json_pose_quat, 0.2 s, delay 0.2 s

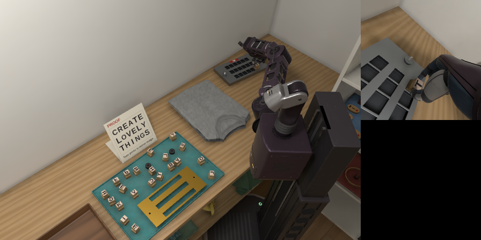R -15 -748 51, 0 0 -100, -84 -54 0, 15, tips 12 20 105, 12 57 105, 5 38 54, -8 35 48, -18 35 43. Base. Camera 384 696 1246, 1 -65 -76, -100 -3 1
{"arm": {"position": [-0.015, -0.748, 0.051], "rotation": [0.001, 0.878, -0.479, 0.000], "gripper": 0.015, "thumb": [0.012, 0.020, 0.105], "index": [0.012, 0.057, 0.105], "middle": [0.005, 0.038, 0.054], "ring": [-0.008, 0.035, 0.048], "little": [-0.018, 0.035, 0.043]}, "base": [0.000, 0.000, 0.000]}

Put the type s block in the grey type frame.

{"arm": {"position": [-0.004, -0.746, 0.081], "rotation": [0.001, 0.888, -0.460, 0.000], "gripper": 0.026, "thumb": [0.012, 0.013, 0.105], "index": [0.012, 0.065, 0.105], "middle": [0.005, 0.037, 0.061], "ring": [-0.008, 0.034, 0.054], "little": [-0.017, 0.032, 0.047]}, "base": [0.000, 0.000, 0.001]}
